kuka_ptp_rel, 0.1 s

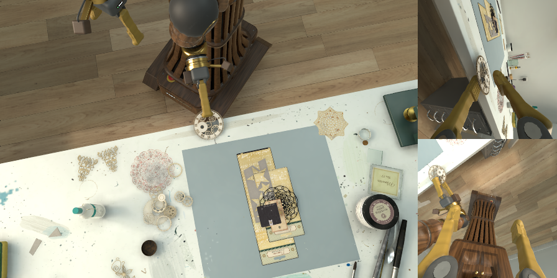R joints 119 5 80 84 118 87 -105, 429 41 275, 0 0 -100, 0 -100 0, 100. L joints 101 -5 18 120 -126 -97 96, 420 270 28, 68 66 -31, 22 22 95, 24. Torso joints 334. Camera 659 434 908, -19 -13 -97, -55 84 0

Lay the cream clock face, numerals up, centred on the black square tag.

L: PTP_REL {A1 -0.01, A2 0.02, A3 -0.09, A4 -0.06, A5 -0.13, A6 0.13, A7 -0.04}
L: GRIP(0.0)
